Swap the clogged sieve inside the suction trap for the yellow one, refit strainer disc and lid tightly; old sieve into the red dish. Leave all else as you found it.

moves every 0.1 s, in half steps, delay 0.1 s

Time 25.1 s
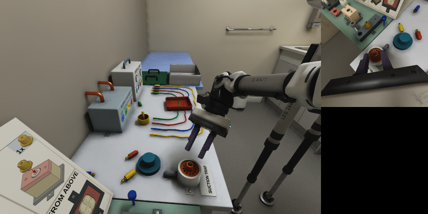C531 R523585322452569447426500567033e573511272

hold
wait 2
R495516494
R489532488
R487538485
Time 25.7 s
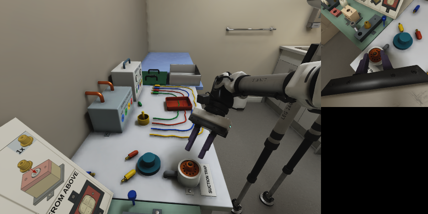C531 R522585322452569447426500567033e573512272

R489534488
R491528491
R493522493498500501500
R496512495
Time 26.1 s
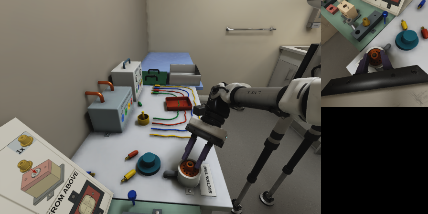C531 R520592319452569447426500567033e572516271

R499504498
hold
R500500500500500500484
hold
hold
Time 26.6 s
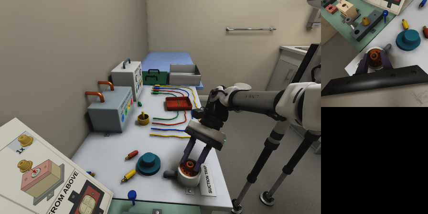C531 R519594318451569446426500567033e571516271

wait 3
R500500500500500500496
hold
hold
R500480500
R500458500e519496489
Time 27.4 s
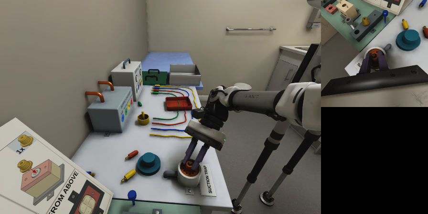C531 R519594318451569446426500567020e571516271

R500442500e523504481
R497442502500502500500e521500485
R476456525500514500500e502490503
R452474552500528500500
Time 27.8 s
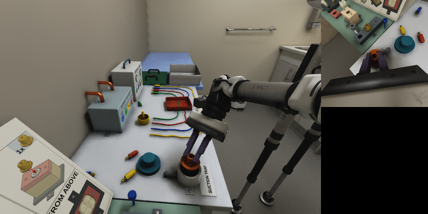C531 R519584319451569447426500568020e575516268

R430492578500540500500
R420504588500548500500e455544516
R420514590500550500500e453556514
R421524589501550502500
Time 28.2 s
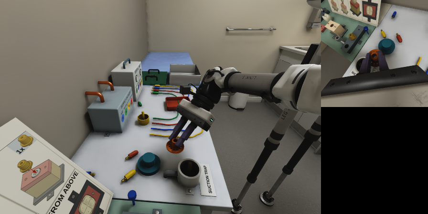C531 R507581332440569460445501584020e569518272

R428542584501546502500
R437560573501540502500
R454562556500532500500
R467550539500522500500
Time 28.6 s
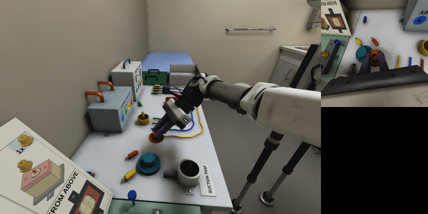C531 R492589348430569481473500596020e560527276

R484528522500512500500
hold
hold
hold
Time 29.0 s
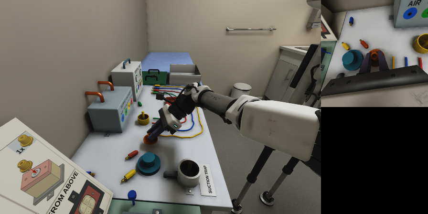C531 R487596354429569488484501599020e557532278

hold
R499514498
R499530498
R500538497
R502536499e496516498
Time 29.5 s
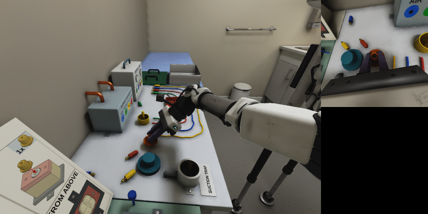C531 R487598353429569488484500599020e557533278

R502526499e495512504
R500518500e497508500
R500512500e499506498
Re498502501
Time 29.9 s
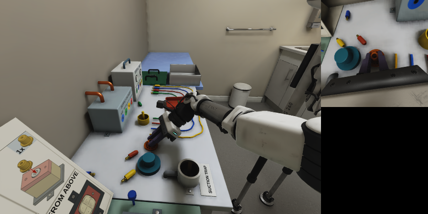C531 R487604353429569488484500599020e556536278

hold
hold
R500504500500500500517
hold
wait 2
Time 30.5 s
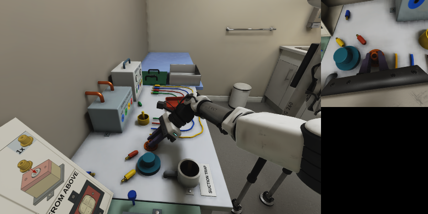C531 R487604353428569488483500599020e556537278

hold
hold
hold
hold
R506488501
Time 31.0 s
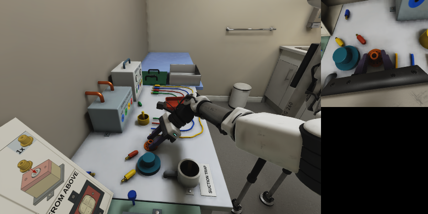C531 R487605353428569488483500599037e556537278

R511474502
R517458503
R523446498500498500497
R536430479500486500500e523452488
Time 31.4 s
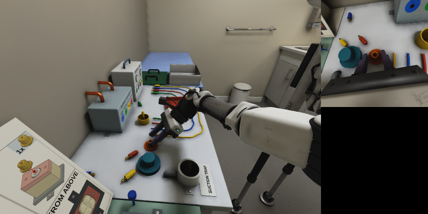C531 R490599354428569488484500599037e557534278

R552420452500470500500e531444485
R566428430500458500500e536450481
R575446419500452500500e538462477
R584474412499446498500
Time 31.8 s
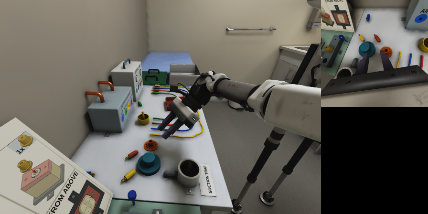C531 R501584344432569474463500593034e563525274

R587496409499444498500
R581520411500448500500
R568536421500454500500e523494484
R537548441500470500500e515482497
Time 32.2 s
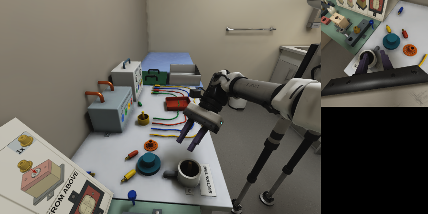C531 R518584326446569452433499574034e570522270

R506550461499486498500e504492502
R491544477e499510498
R489534485500498500474
R495520494
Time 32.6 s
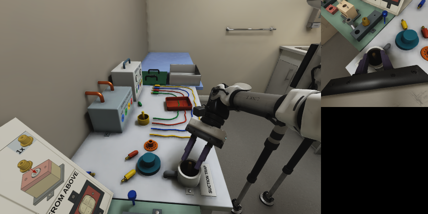C531 R520594319451569446426500567034e571521269

hold
hold
hold
hold
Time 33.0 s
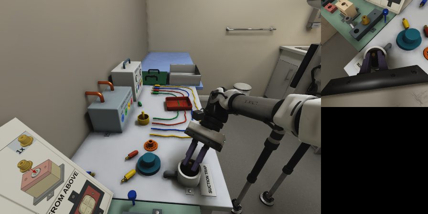C531 R520595318451569446426500567012e571523268

hold
hold
R500500500500500500497
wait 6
R500484500
R500466500
R500454500
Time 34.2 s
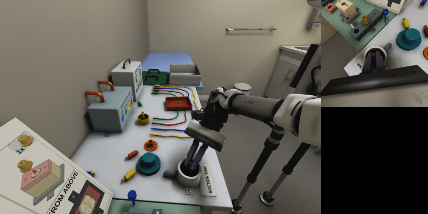C531 R520595318451569446426500567010e571522268

R500450500
R500448500
R500446507500502500500
R500456537500512497500
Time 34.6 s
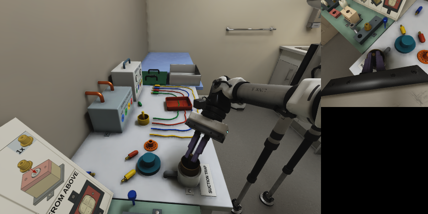C531 R520585318451569446426500567010e575517268

R501474573503524493500
R501494603504534492500
R501504618504538492500
R500508626504542495500
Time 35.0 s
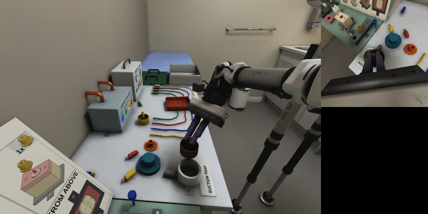C531 R519579331447572455436501577010e571515272

R500508626504542495500
R502506625503542498500
R502504625503542500500
R502504625503544500500
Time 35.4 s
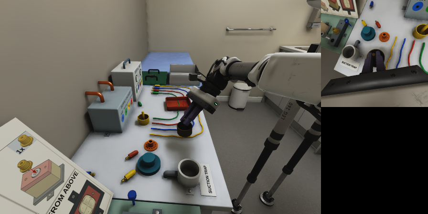C531 R519580356439574473461501592010e557516284

R503504626503544500500
R504504625503544500500
R504504625503542500500e462504570
R504506625503542500500
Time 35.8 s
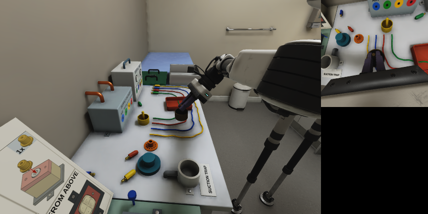C531 R519581382433574494491500600010e547518298

R504506625501542502500
R504508625501542504500
R505510622502542506500
R506512617503540508500
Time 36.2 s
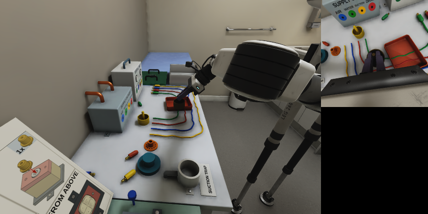C531 R520582407434573514520500598010e540520313

R505514605503536508500
R502510578503528508500e491510541
R500508547502518506500
R498502521
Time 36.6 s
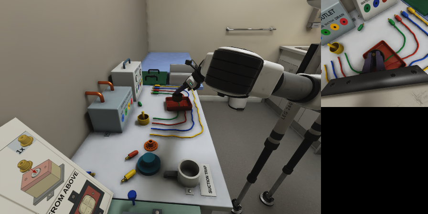C531 R521585429436570531544500590010e536524325

R500502510
R500502503500502500500
hold
hold
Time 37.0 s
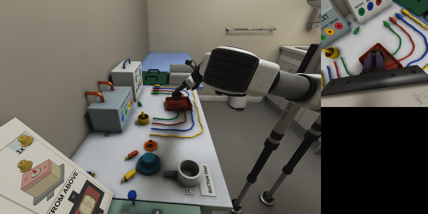C531 R521586432436569534547500588010e535524327

hold
R504516499
R507534500
R507544500
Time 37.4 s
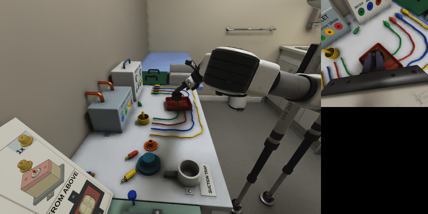C531 R521586432436569534547500588010e535525327

R502544499
R500536500
R500524500
R500512500
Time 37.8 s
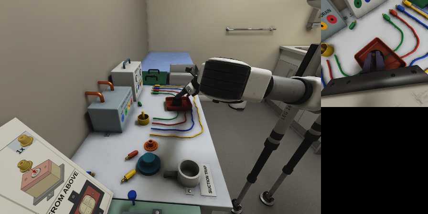C531 R522595432436569534547500588010e534530328

hold
hold
R500504500499500498524
hold
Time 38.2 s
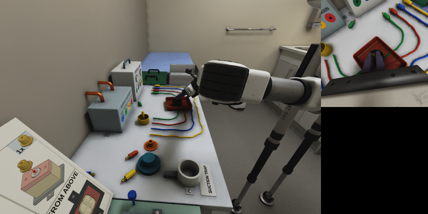C531 R522596432436569534547500588010e534531328

hold
R500500500
hold
hold
hold
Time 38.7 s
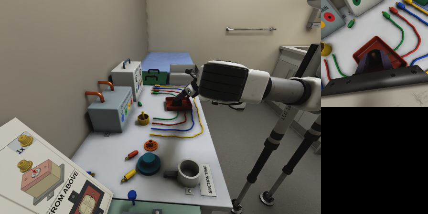C531 R522597432436569534547500588034e534531328

hold
R503488498
R509474496
R514458492e509466491
R512452486500498500500
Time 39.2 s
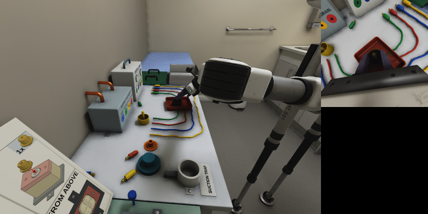C531 R523593431436569534547500588034e534530328

R479460464501494502500
R437478440501490502500
R412490426501488502500
R410494424500486500500e520496426
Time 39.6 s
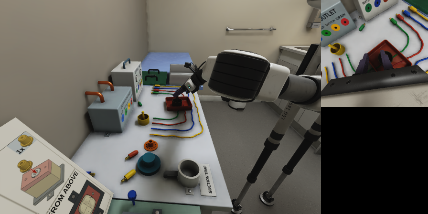C531 R516587422434568531543500590034e537524320

R413496425500486500500e522494432
R412498423500486503500e523496439
R410502424500488503500e522504442
R413504425501488502500e521508448
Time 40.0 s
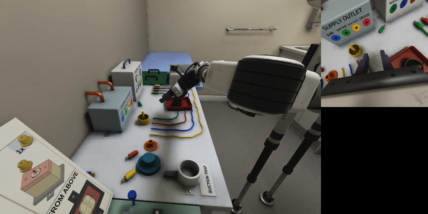C531 R498586407431568525534500594034e541524306

R420508430500488500500e517510458
R427508437501488502500e514508468
R447508454501492502500
R467504472500494500500
